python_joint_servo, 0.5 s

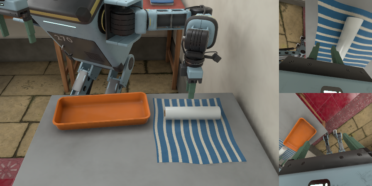R joints 154 3 -84 82 -60 101 -97, 428 52 290, 0 0 -100, 0 -100 0, 110. L joints 127 132 -87 126 -89 96 -71, 181 583 69, 0 1 -100, 91 42 1, 38. Torso joints 300. Base. Camera 952 736 616, -73 -35 -59, -43 90 0
right.servo_j([2.693, 0.059, -1.467, 1.434, -1.055, 1.759, -1.688])
right.gripper.move(0.110)
left.servo_j([2.223, 2.302, -1.517, 2.200, -1.560, 1.676, -1.244])
left.gripper.move(0.038)
torso.move(0.300)
base.move(0.000, 0.000, 0.000)

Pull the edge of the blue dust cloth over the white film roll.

right.servo_j([2.697, 0.058, -1.464, 1.430, -1.053, 1.763, -1.689])
left.servo_j([2.226, 2.346, -1.702, 2.224, -1.670, 1.532, -1.258])
torso.move(0.298)
